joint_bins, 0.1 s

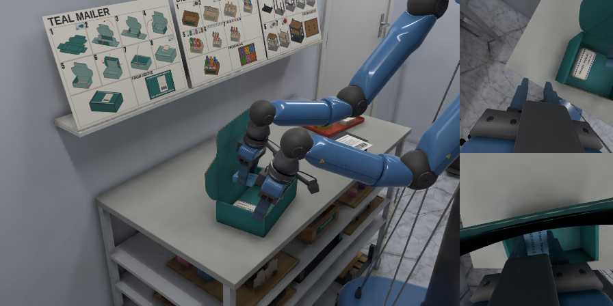R joints -20 36 65 -10 -95 55, 643 -53 127, 16 -13 -98, -60 -80 1, 42. L joints -2 24 88 8 -93 -23, 640 166 155, 32 -16 -94, -45 -89 0, 34. Torso joints 752. Base. Camera 833 1093 840, -11 -87 -48, -99 12 0

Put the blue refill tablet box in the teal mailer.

128 133 105 128 146 131 88 128 128 128 128 128 128 91 128 128 128 128
